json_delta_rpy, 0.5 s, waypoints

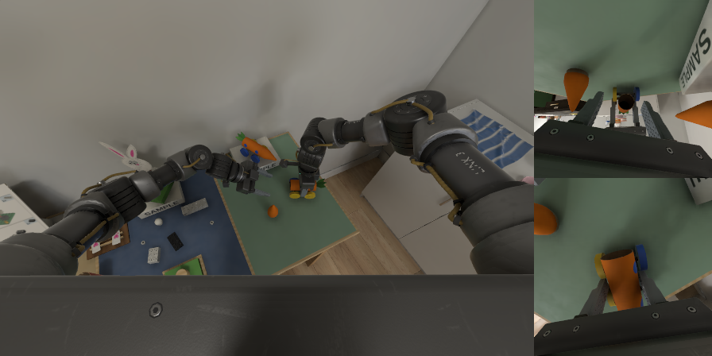R 526 -141 38, 0 -1 -100, 100 -2 0, 53. L 519 -3 69, 4 -76 -64, 97 -12 20, 66. Base. Head 0 58. Camera 118 1 770, 52 0 -85, 0 -100 0

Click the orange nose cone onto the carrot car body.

{"right": {"position": {"x": 0.0, "y": -1.5, "z": -1.5}, "rotation": {"roll": -0.1, "pitch": -0.2, "yaw": 0.0}}, "left": {"position": {"x": -40.6, "y": 0.0, "z": 21.9}, "rotation": {"roll": 22.5, "pitch": -29.5, "yaw": -25.1}}}
